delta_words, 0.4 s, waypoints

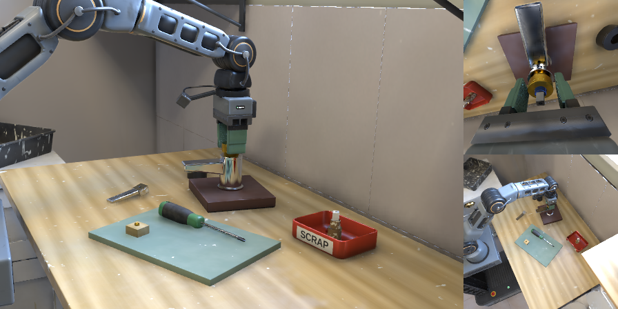R 6 277 1168, 0 100 0, -34 0 94, 48. Camera 1244, 1 25 97, 100 -2 0

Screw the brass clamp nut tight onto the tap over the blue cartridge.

R right 0 tipaway 0 close 16
